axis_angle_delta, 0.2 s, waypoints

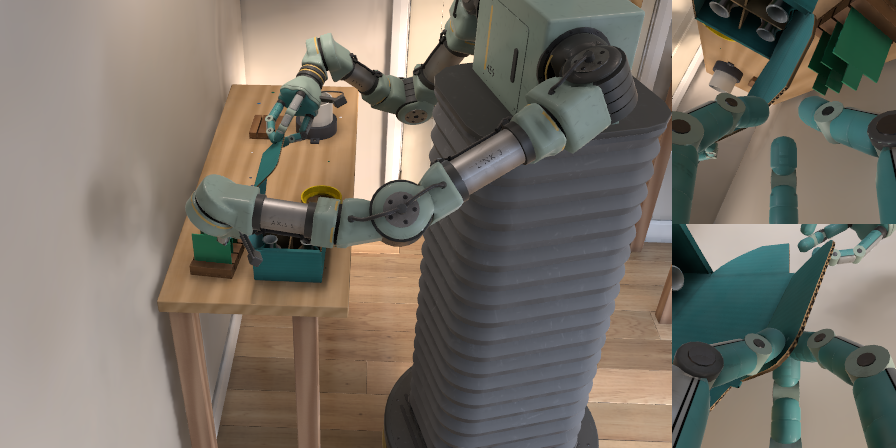R 489 -164 258, 54 74 -40, 66 -9 74, 0, tips 0 -8 147, 6 7 146, -6 5 146. L 592 27 213, -21 -74 -64, 64 39 -66, 23, tips 0 19 147, 17 -10 146, -17 -10 146. Base. Camera 679 1188 1042, -18 -79 -59, -98 22 0

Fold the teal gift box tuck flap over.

right position: -0.7 0.2 -1.8; rotation: -0.41 -0.91 0.07 14.8; gripper: 0.0; thumb: 0.0 1.0 -0.5; index: -1.0 -1.1 -0.8; middle: 1.2 -0.9 -0.8
left position: 0.1 0.0 -0.1; rotation: 0.85 0.51 0.15 0.1; gripper: 2.3; thumb: 0.0 0.1 0.0; index: 0.0 0.0 0.0; middle: 0.0 0.0 0.0
base: 0.0 0.0 0.0
